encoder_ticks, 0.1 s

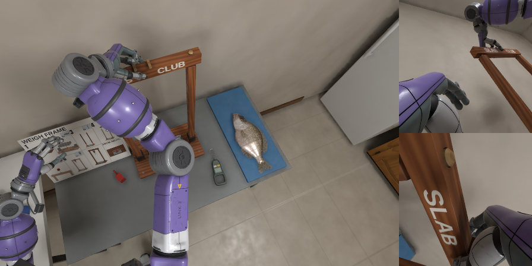R joints 110 27 -53 70 22 -113 -9, 559 -318 1421, -5 -73 -68, 100 -2 -5, 24, tips 19 31 125, 24 70 125, 5 70 124, -10 41 66. L joints 32 19 -13 109 79 -35 -37, 523 31 1201, 57 -69 -44, -32 31 -90, 59, tips 15 -9 125, 23 -84 125, 7 -84 125, -10 -40 66. Torso joints 534. Base. Camera 106 -298 1946, 36 -18 -92, -38 -93 3
3296,2354,1441,2844,2296,758,1941,24,19,31,125,24,70,125,5,70,124,-10,41,66,2414,2262,1905,3288,2942,1647,1627,59,15,-9,125,23,-84,125,7,-84,125,-10,-40,66,534,0,0,2048

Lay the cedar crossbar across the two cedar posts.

3283,2358,1444,2856,2297,756,1949,9,19,66,110,23,53,120,5,54,118,-10,41,65,2413,2262,1905,3287,2942,1647,1626,59,16,-9,124,23,-84,125,7,-84,125,-10,-40,66,534,0,0,2048
